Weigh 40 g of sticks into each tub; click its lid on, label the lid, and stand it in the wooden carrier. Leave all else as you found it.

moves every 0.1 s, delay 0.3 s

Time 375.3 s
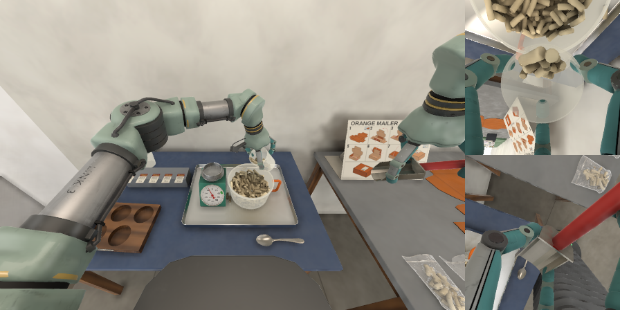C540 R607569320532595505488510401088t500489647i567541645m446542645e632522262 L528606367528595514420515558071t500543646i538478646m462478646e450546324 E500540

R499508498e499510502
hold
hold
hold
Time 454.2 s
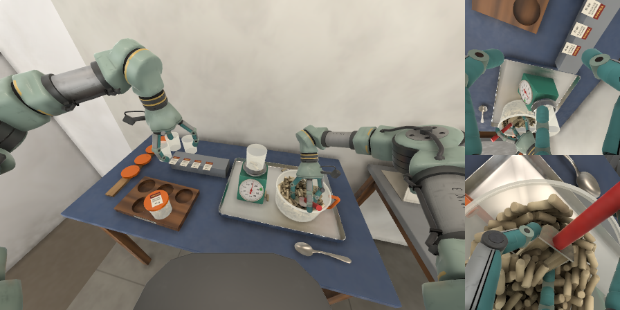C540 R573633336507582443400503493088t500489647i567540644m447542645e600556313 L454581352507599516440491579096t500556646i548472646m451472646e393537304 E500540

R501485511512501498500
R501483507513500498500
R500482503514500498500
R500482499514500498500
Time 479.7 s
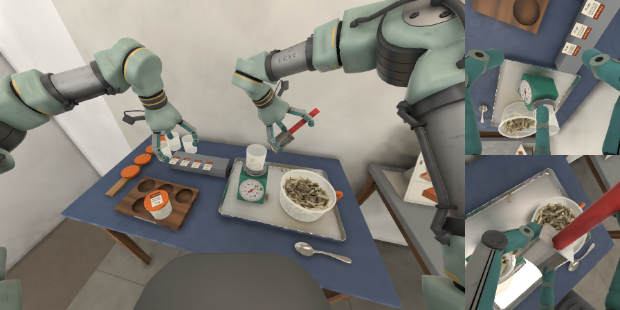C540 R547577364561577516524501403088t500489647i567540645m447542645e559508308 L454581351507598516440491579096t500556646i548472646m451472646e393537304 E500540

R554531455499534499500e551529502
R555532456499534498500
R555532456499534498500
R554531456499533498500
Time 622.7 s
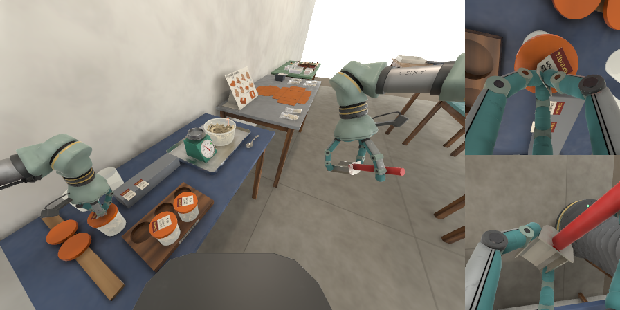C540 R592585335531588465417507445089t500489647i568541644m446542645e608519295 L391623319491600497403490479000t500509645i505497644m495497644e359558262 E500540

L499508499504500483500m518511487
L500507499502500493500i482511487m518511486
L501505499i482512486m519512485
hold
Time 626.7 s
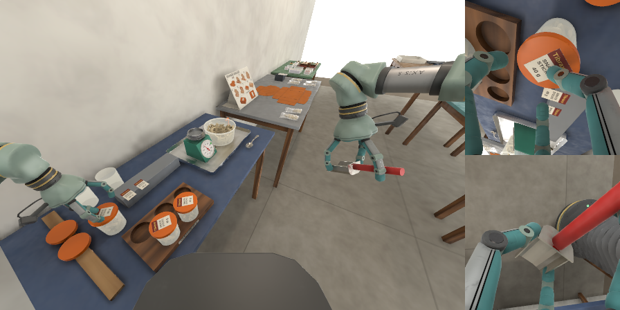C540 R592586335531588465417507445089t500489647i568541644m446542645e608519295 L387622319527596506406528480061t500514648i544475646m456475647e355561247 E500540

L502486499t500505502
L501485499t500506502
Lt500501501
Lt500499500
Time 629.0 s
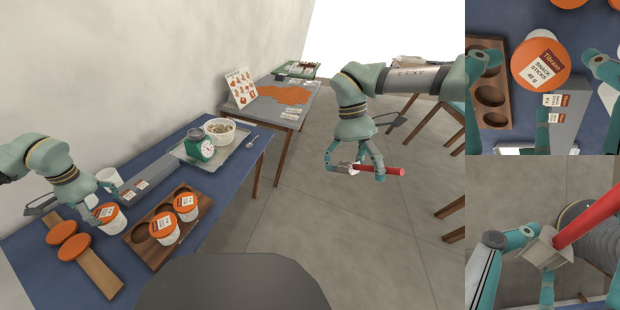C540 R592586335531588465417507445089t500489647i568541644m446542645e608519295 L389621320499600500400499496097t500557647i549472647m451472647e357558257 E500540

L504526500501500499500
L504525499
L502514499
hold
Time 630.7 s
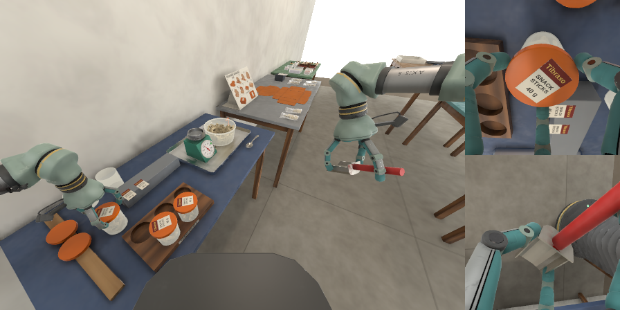C540 R592586335531588465417507445089t500489647i568541644m446542645e608519295 L390629320500600500400500496079t500547646i541476647m459476647e357560257 E500540

L507445502
L515437507500502500500
L532451518500511500500
L549471527500521500500e520480550
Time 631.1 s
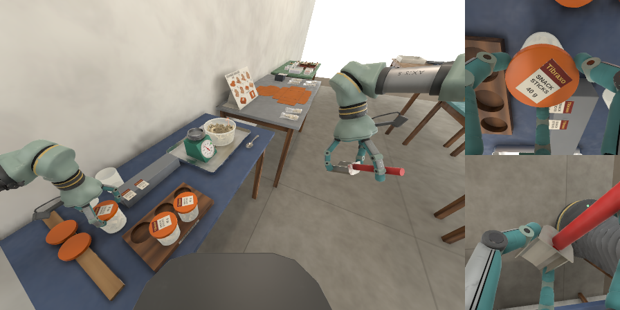C540 R592586335531588465417507445089t500489647i568541644m446542645e608519295 L390624320500600500400500496078t500547646i541477646m459477647e357559257 E500540

L562495534499528500500
L566506537500529500500
L568513538500528500500
L567514538501527500500
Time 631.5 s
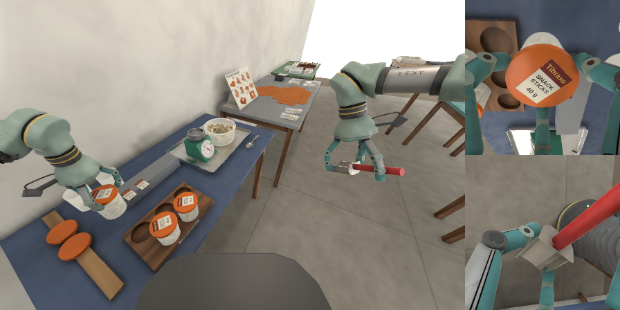C540 R592586335531588465417507445089t500489647i568541644m446542645e608519296 L398608325501600500400501506078t500547646i541477646m459477647e360553265 E500540

L568515537500527500500
L566514536500527500500
L560513532500525500500
L550510527501520499500
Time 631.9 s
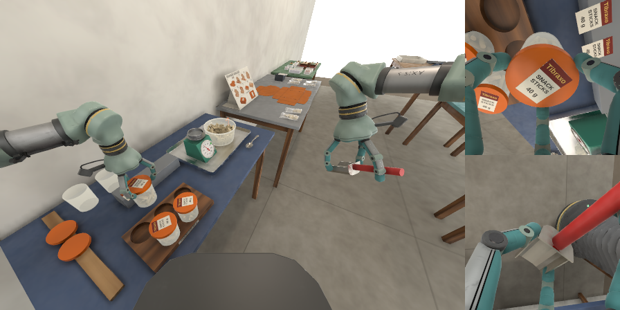C540 R592586335531588465417507445089t500489647i568541644m446542645e608519295 L421611338500600500408500539078t500547646i541477646m459477647e372551287 E500540

L531506517501513499500
hold
L503499501
hold
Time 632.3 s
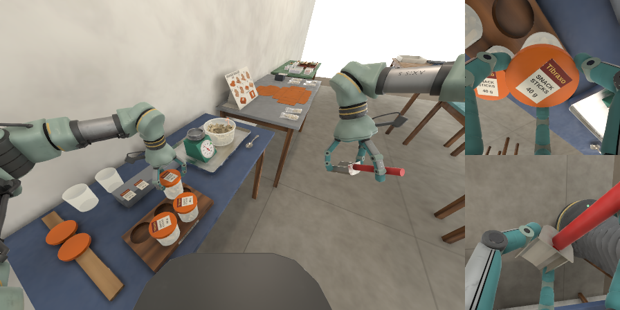C540 R592586335531588465417507445089t500489647i568541644m446542645e608519295 L441616350500600499423500564078t500547646i541477646m459477647e388552304 E500540

hold
hold
hold
L499499499
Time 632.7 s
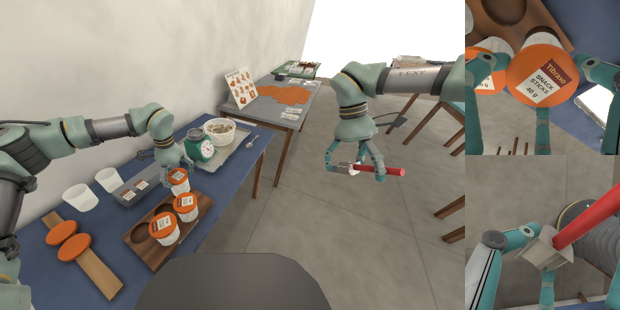C540 R592586335531588465417507445089t500489647i568541644m446542645e608519295 L445617352500600500427501568078t500547646i541477646m459477647e391552306 E500540

hold
L498499498
hold
hold
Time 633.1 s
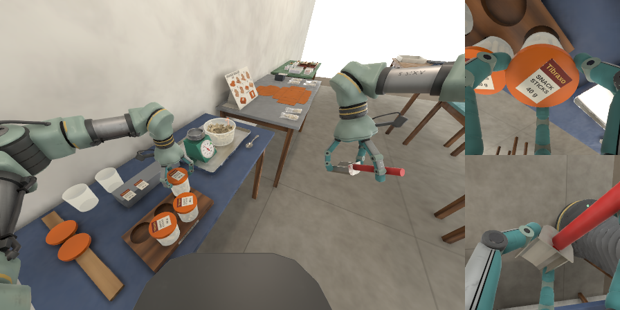C540 R592586335531588465417507445089t500489647i568541644m446542645e608519295 L445617352501600500427501568078t500547646i541477646m459477647e391552306 E500540

L500498499
hold
L500501499
L501508498501500501500
L501514497501500502500
L501517497
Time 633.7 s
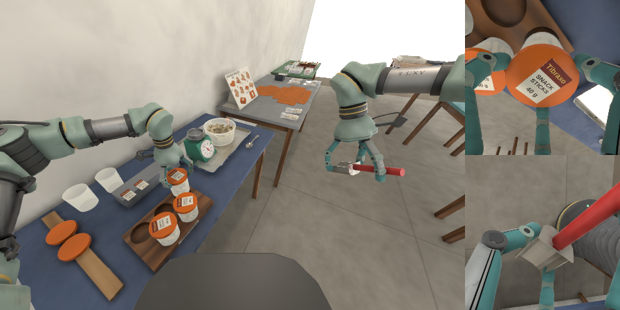C540 R592586335531588465417507445089t500489647i568541644m446542645e608519295 L445617352501600500427501568078t500547646i541477646m459477647e391552306 E500540

L500518498
L500521499
L499518499
hold
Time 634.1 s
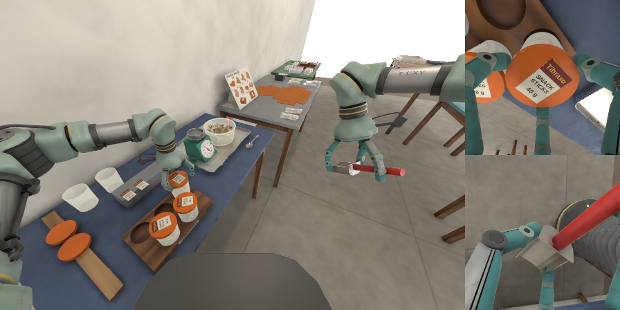C540 R592586335531588465417507445089t500489647i568541644m446542645e608519295 L445622352499600500427499568078t500547646i541477646m459477647e391554307 E500540

hold
hold
L500499498
hold
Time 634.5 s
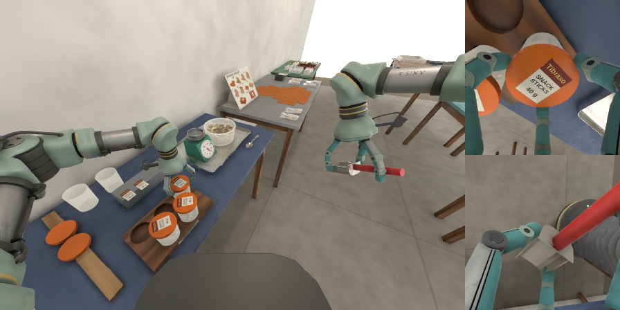C540 R592586335531588465417507445089t500489647i568541644m446542645e608519295 L445628352499600500427499568078t500547646i541477646m459477647e391558307 E500540

Lt500495499i493504499m507504499
L500499499t500499500i500500501m500500501
Lt500502500i501499500m499499500
Lt500503500i502499500m498499500
Lt500504500i503498500m497498500
Lt500508500i507496500m493496500
Lt500506500i506496500m494496500
hold
Li501499500
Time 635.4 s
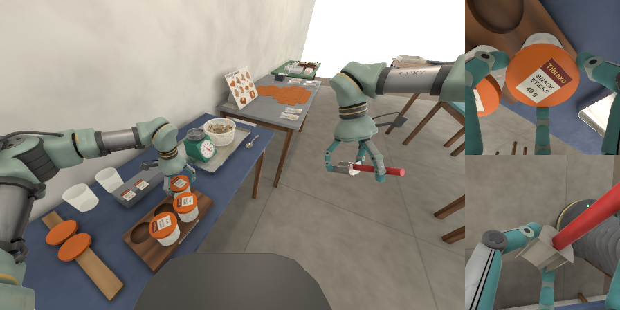C540 R592586335531588465417507445089t500489647i568541644m446542645e608519295 L445628352499600500427499568084t500550646i544475647m457475647e391558307 E500540

hold
L499490499
L497475499
L484466502502497500500
L462468505504494500500
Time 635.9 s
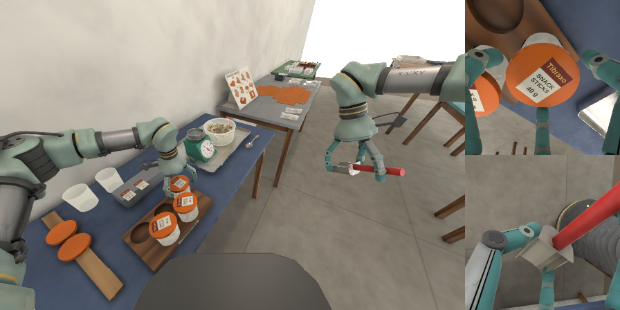C540 R592586335531588465417507445089t500489647i568541644m446542645e608519295 L445628352499600500427499568097t500556646i549472647m451472647e391558307 E500540

L441480508506491500500
L429491509507490499500
L425498510507489499500
L425501510507489500500
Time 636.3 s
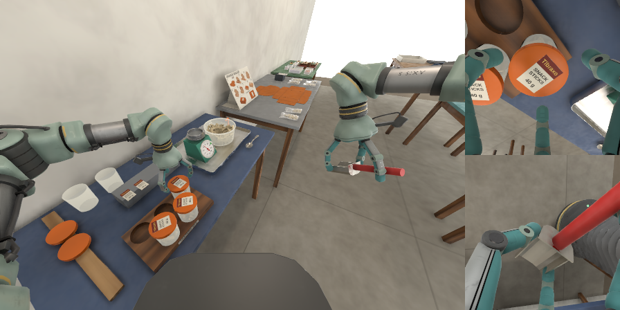C540 R592586335531588465417507445089t500489647i568541644m446542645e608519295 L440619352499600502425498566097t500556646i549472647m451472647e388554304 E500540

L426502511507489500500e476503472
L427501511507489500500
L427501511507489500500
L427501510507489500500
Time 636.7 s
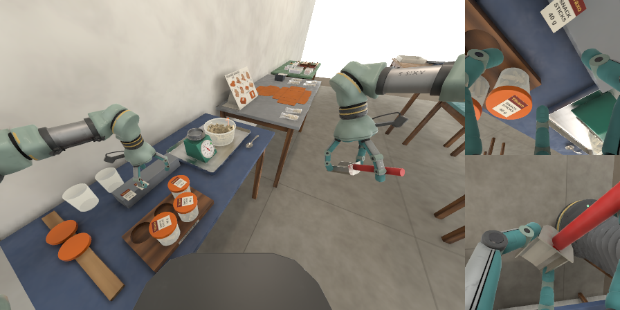C540 R592586335531588465417507445089t500489647i568541644m446542645e608519295 L416618356499600510418494556097t500556646i549472647m451472647e376554293 E500540

L426502510508489500500
L426502510508489500500
L431501510507489500500
L440500508506490501500
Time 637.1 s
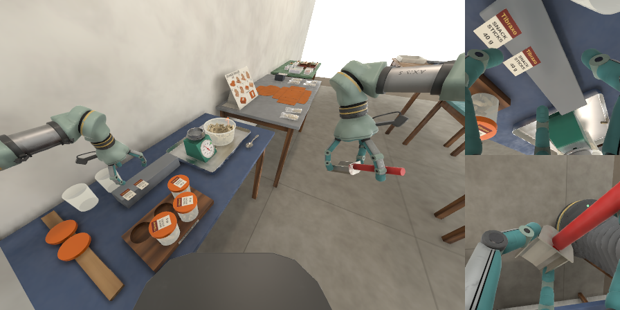C540 R592585335531588465417507445089t500489647i568541644m446542645e608519295 L394618360498599516412491546097t500556646i549472647m451472647e369555283 E500540

L456499506504493501500
L476498503503496501500
hold
hold
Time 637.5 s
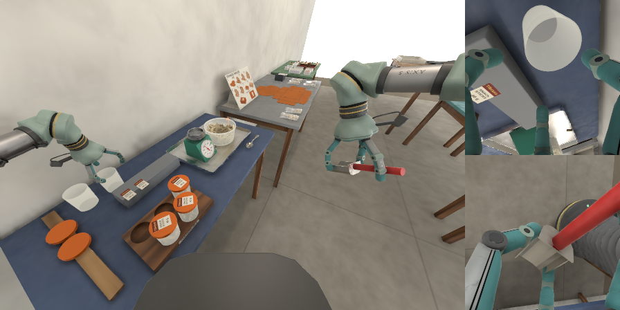C540 R592585335531588465417507445089t500489647i568541644m446542645e608519295 L367619365496597525406488532097t500556646i549472647m451472647e367558279 E500540

hold
hold
hold
hold
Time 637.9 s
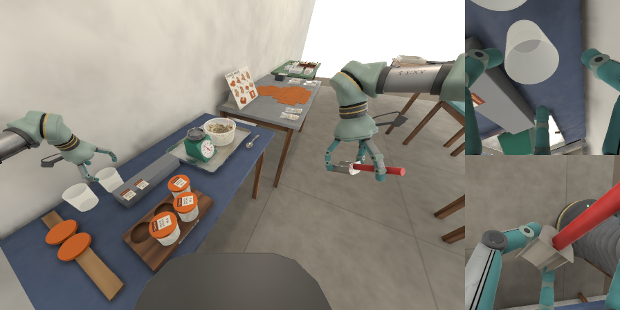C540 R592585335531588465417507445089t500489647i568541644m446542645e608519295 L361619366494596527405486528097t500556646i549472647m451472647e366558279 E500540

L502498498
hold
hold
hold
L504515498
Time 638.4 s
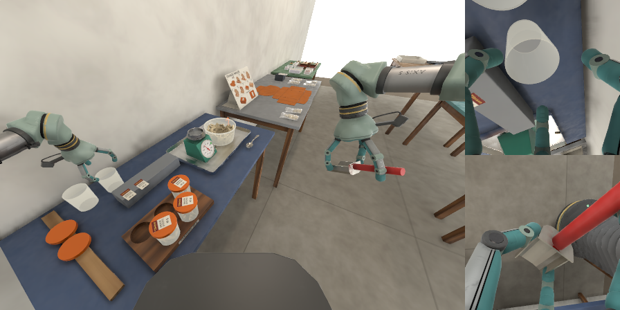C540 R592585335531588465417507445089t500489647i568541644m446542645e608519295 L361619365494596527405486528097t500556646i549472647m451472647e366558279 E500540

L507532498500501500500
L507544497
L505541498
L502527499
hold
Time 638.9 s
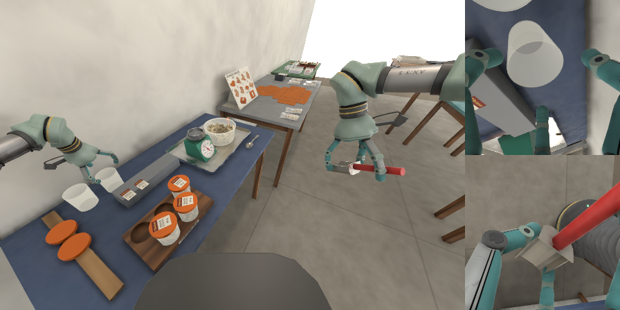C540 R592585335531588465417507445089t500489647i568541644m446542645e608519295 L362623365494596527405486528097t500556646i549472647m451472647e366560279 E500540

hold
hold
Lt500495500i497502500m503502500
Lt500488500i490506500m510506500
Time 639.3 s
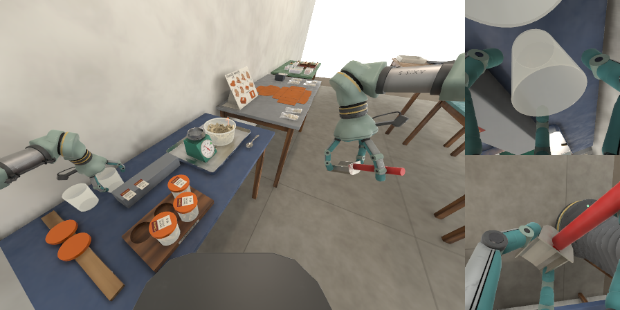C540 R592585335531588465417507445089t500489647i568541644m446542645e608519295 L363635365494596527405486529097t500556646i549472647m451472647e367565279 E500540

Lt500488500i490506500
Lt500489500i490506500m510506500
Lt500489500i490506500m510506500
Lt500499500i498501500m502501500
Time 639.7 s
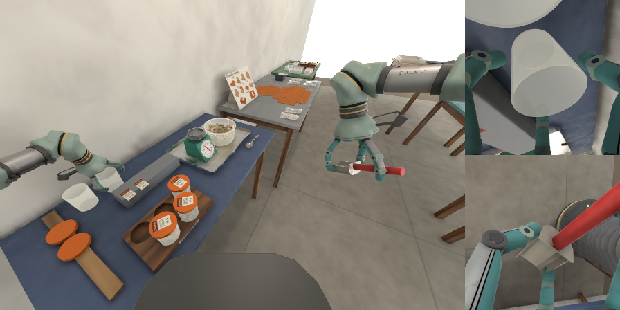C540 R592585335531588465417507445089t500489647i568541644m446542645e608519295 L363635365494596527405486529085t500549647i544475647m456475647e367565279 E500540

Lt500497499i494503499m506503499
Lt500495499i491505498m508505498
L501496499t500494499i492505498
L501481499t500492499i490506498m509505498
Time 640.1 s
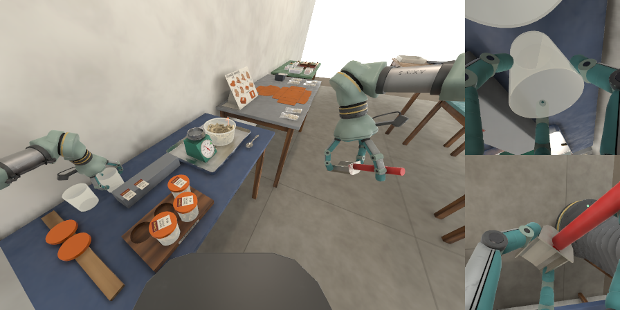C540 R592585335531588465417507445089t500489647i568541644m446542645e608519295 L363635365494596527405486529073t500543647i539478647m461477647e367565279 E500540

L502463498i491505498
L507442499
L516433498e501470501
L536439499500502499500
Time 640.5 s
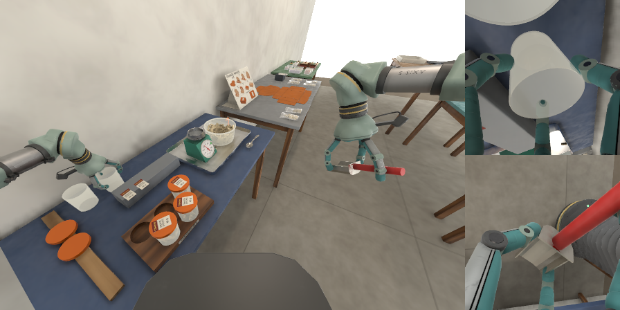C540 R592585335531588465417507445089t500489647i568541644m446542645e608519295 L363634365494596527405486529071t500543647i538478647m462478647e367565279 E500540

L555454499500504500500
L571472500500506500500
L578482500500506500500
L580487500500506500500
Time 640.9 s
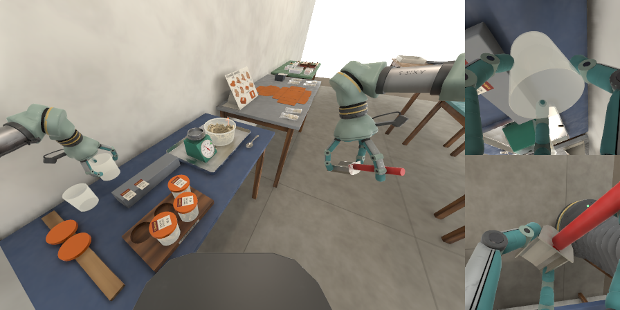C540 R592586335531588465417507445089t500489647i568541644m446542645e608519295 L369612365495596527406486530071t500543647i538478647m462478647e366556278 E500540

L581488500500506500500
L580489499500506500500
L580489499500506499500e528491534
L580489499500506499500e532488535
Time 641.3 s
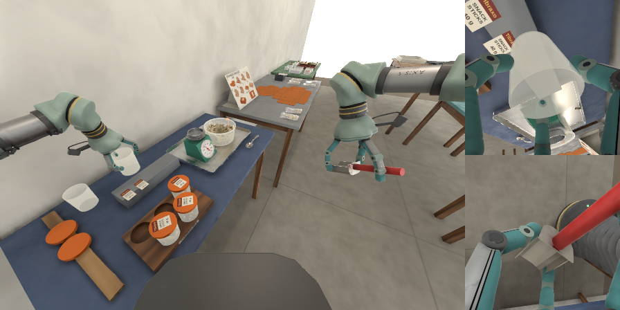C540 R592586335531588465417507445089t500489647i568541644m446542645e608519295 L395606365496596528408486536071t500543647i538478647m462478647e369552283 E500540

L580489500500506499500e536490537
L580490499500506500500e541491538
L580490499500506500500e545492538
L579490499500506500500
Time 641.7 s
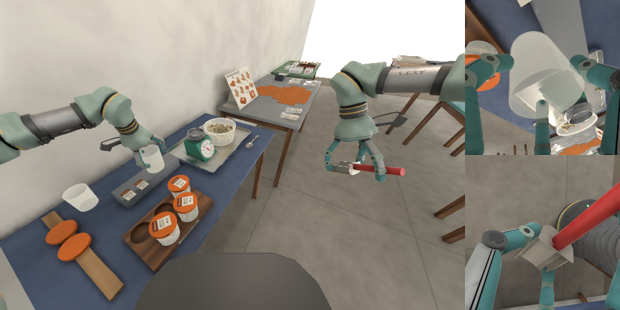C540 R592586335531588465417507445089t500489647i568541644m446542645e608519295 L422603366498596528411486543071t500543647i538478647m462478647e377549293 E500540

L579489500500505499500
L579489500500505499500
L579489500500506499500
L579489499500506500500
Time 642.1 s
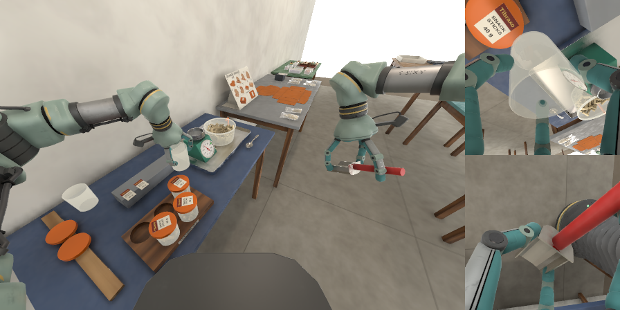C540 R592586335531588465417507445089t500489647i568541644m446542645e608519295 L449600366500596528414486549071t500543647i538478647m462478647e391545305 E500540

L579489499500506500500
L579490499500506500500i491506498m508506498
L579490499500506499500
L578490499501506499500
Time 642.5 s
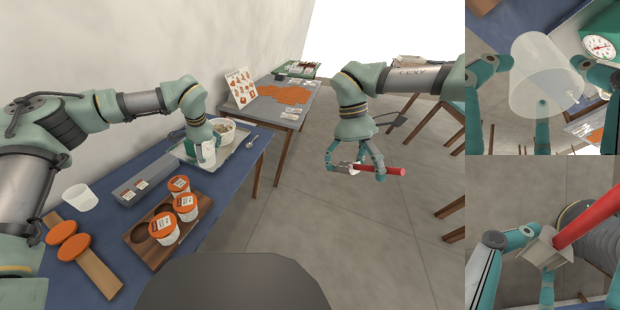C540 R592586335531588465417507445089t500489647i568541644m446542645e608519295 L476597366502596527417486554071t500543647i538478647m462478647e410542316 E500540

L577489499501505499500
L569490499501505500500
L557492499500504500500
L535494499
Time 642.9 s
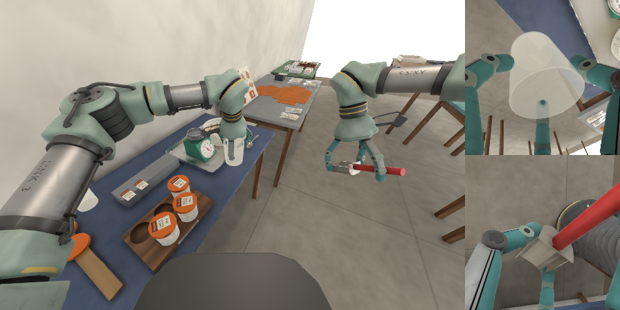C540 R592586335531588465417507445089t500489647i568541644m446542645e608519295 L504594367504596527421487560071t500543647i538478646m462478646e434540321 E500540

L516497499
hold
hold
hold
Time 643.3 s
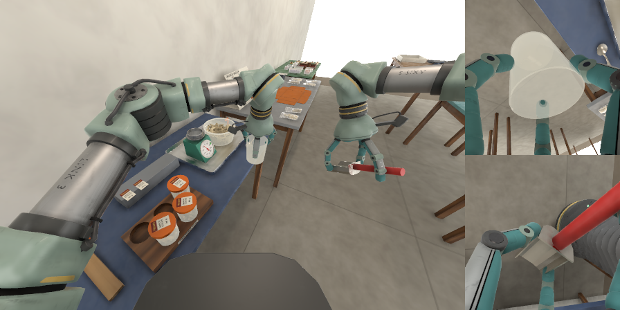C540 R591586335531588465417507445089t500489647i568541644m446542645e607519295 L522591367505596527424486563071t500543647i538478646m462478646e454539321 E500540

hold
hold
L498498498
hold
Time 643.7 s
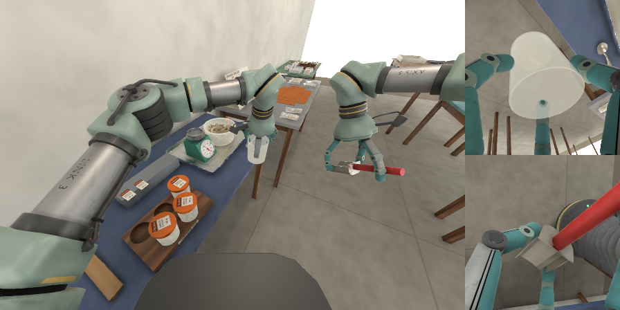C540 R592586335531588465417507445089t500489647i568541644m446542645e607519295 L523591367505596527424487563071t500543647i538478646m462478646e455539321 E500540

hold
L498499499
L498499499i492507499
hold
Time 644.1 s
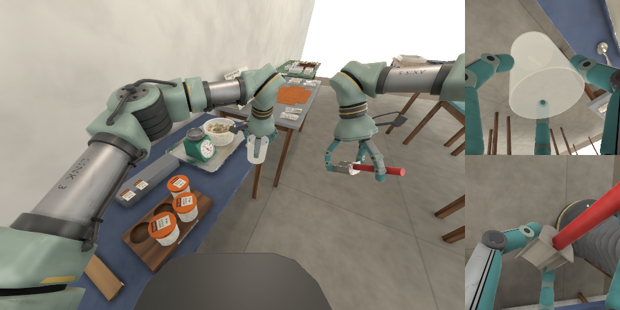C540 R592586335531588465417507445089t500489647i568541644m446542645e607519295 L522591367505596527424487563071t500543647i538478646m462478646e455539321 E500540

hold
B501499501
B502495506
B505489513
B508482521
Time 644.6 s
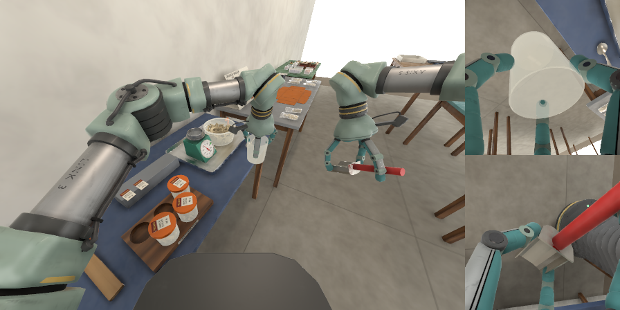C540 R592586335531588465417507445089t500489647i568541644m446542645e607519295 L522591367505596527424487563071t500543647i538479647m462478646e455539321 E500540

B511476527
B514470534
B517464541
B520459548
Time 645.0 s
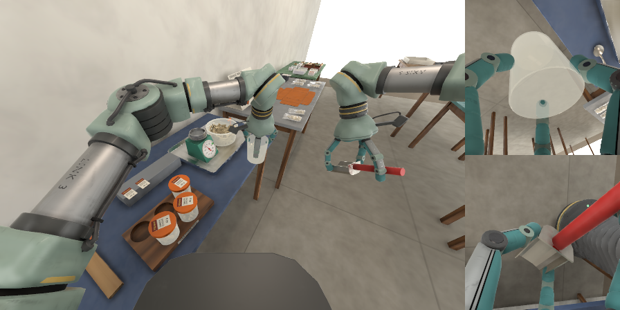C540 R592585335531588465417507445089t500489647i568541644m446542645e608519295 L522591367505596527424487563071t500543647i538479647m462478646e456539322 E500540

B522455553
B524451558
B527446563
B529442568
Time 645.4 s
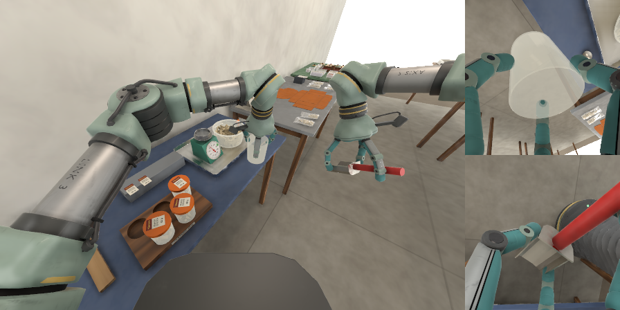C540 R592586335531588465417507445089t500489647i568541644m446542645e608519295 L522591367505596527424487563071t500543647i538479647m462478646e455539322 E500540

B531439572
B532437575
B534434578
B535433580
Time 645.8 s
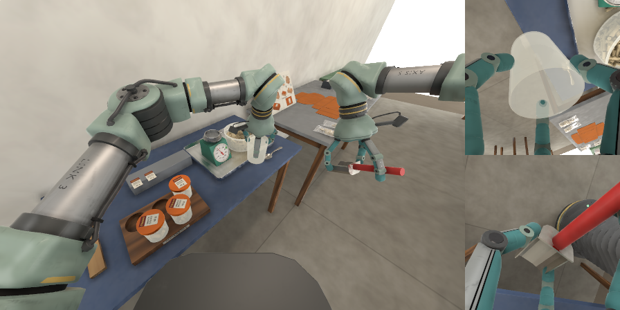C540 R592586335531588465417507445089t500489647i568541644m446542645e608519296 L522591367505596527424487563071t500543647i538479647m462478646e455539322 E500540

B536432582
B536431582
B536430582
Li491505498m507506499 B536431581
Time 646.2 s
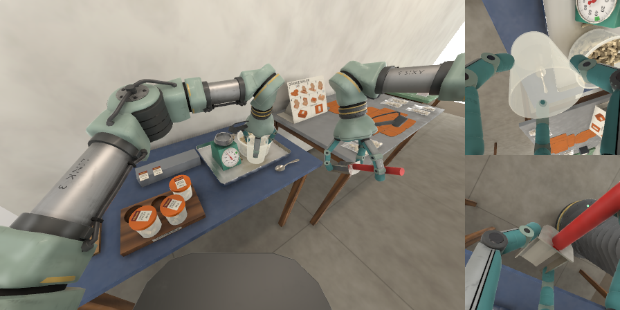C540 R592586335531588465417507445089t500489647i568541644m446542645e607519296 L522591367505596527424486563071t500543647i538479647m462478646e455539322 E500540

B535433580
B534434578
B533436576
B532438573
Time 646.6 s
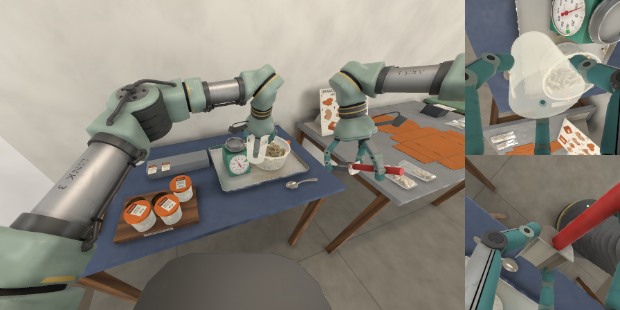C540 R591586335531588465417507445089t500489647i568541644m446542645e607519295 L522591367505596527424486563071t500543647i538479647m462478646e454539322 E500540

B530442569
B528445565
B525449560
B523453555
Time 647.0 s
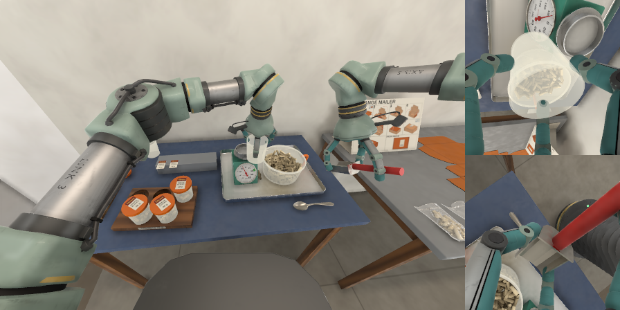C540 R591586335531588465417507445089t500489647i568541644m446542645e606519295 L522591367505596527424487563071t500543647i538478647m461479646e454539322 E500540

B520458549
Li492507498m509505499 B518464543
B515469536
B512475530
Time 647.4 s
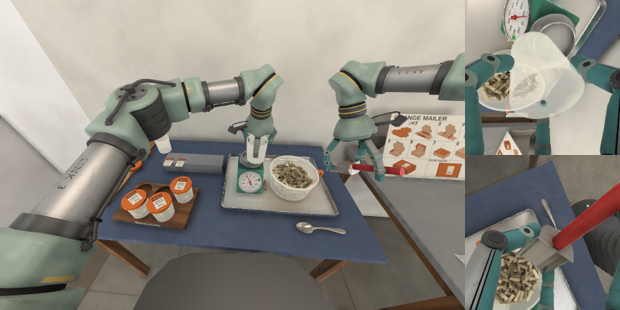C540 R591586335531588465417507445089t500489647i568541644m446542645e606519295 L521592367505596527424487563071t500543647i538478647m461479646e453539321 E500540

B509480523
B506487516
B503493508
hold
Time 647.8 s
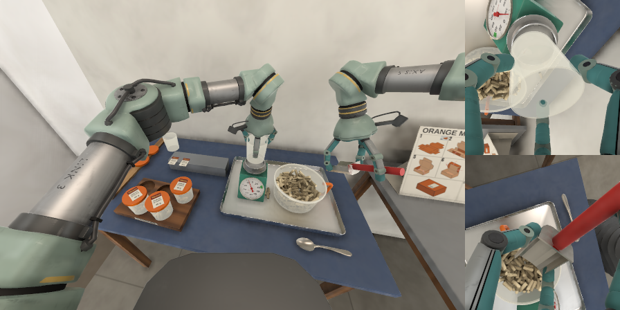C540 R591586334531588465417507445089t500489647i568541644m446542645e606519294 L521592367505596527424487563071t500543647i538479647m462478647e453539321 E500540

hold
hold
hold
hold
